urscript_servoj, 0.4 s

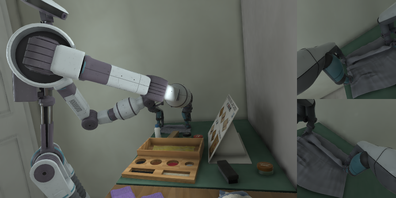R joints 75 0 -87 42 78 -38 -13, 837 187 26, 1 -1 -100, 62 78 0, 0, tips 20 47 153, 26 65 155, 9 56 79. L joints 27 27 -22 100 -2 -91 70, 678 316 41, 4 -4 -100, -66 -75 0, 44, tips 21 -14 153, 21 -102 155, 9 -55 92. Torso joints 561. Base. Camera 72 -1059 475, 36 92 -15, 92 -38 -13
servoj([1.3031, 0.0048, -1.5163, 0.7269, 1.3651, -0.6570, -0.2204]) # right
rq_move(255) # right
set_thumb([0.020, 0.047, 0.153]) # right
set_index([0.026, 0.065, 0.155]) # right
set_middle([0.009, 0.056, 0.079]) # right
servoj([0.4631, 0.4687, -0.3803, 1.7451, -0.0385, -1.5805, 1.2181]) # left
rq_move(160) # left
set_thumb([0.021, -0.014, 0.153]) # left
set_index([0.021, -0.102, 0.155]) # left
set_middle([0.009, -0.055, 0.092]) # left
set_torso([0.561])
set_base([0.000, 0.000, 0.0000])

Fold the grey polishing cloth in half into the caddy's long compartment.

servoj([1.3010, 0.0025, -1.5158, 0.7228, 1.3667, -0.6554, -0.2244]) # right
set_thumb([0.023, 0.059, 0.149]) # right
set_index([0.028, 0.049, 0.149]) # right
servoj([0.4437, 0.5323, -0.3966, 1.8114, 0.0685, -1.5021, 1.0637]) # left
rq_move(209) # left
set_thumb([0.021, -0.030, 0.153]) # left
set_index([0.022, -0.085, 0.155]) # left
set_base([0.000, 0.000, 0.0002])
